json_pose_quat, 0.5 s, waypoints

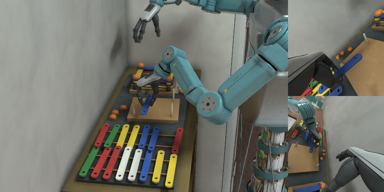R 524 -211 282, 1 0 -100, 64 77 0, 96, tips 15 -12 123, 21 106 124, 4 106 125. L 501 48 97, -1 2 -100, -100 2 1, 8, tips 15 -31 124, 15 -63 125, 7 -44 64. Base. Camera 317 1619 834, 11 -91 -41, -99 -12 -1
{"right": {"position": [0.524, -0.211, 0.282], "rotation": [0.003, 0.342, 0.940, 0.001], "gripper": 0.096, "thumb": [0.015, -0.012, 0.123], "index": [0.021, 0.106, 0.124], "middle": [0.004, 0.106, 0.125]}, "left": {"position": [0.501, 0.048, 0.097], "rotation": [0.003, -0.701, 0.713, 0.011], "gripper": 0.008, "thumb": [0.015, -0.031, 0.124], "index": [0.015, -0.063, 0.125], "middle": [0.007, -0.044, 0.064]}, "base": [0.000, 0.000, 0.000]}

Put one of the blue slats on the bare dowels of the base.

{"left": {"position": [0.552, -0.041, 0.113], "rotation": [-0.001, -0.708, 0.706, 0.001], "gripper": 0.000, "thumb": [0.016, -0.046, 0.119], "index": [0.017, -0.049, 0.121], "middle": [0.007, -0.044, 0.063]}}
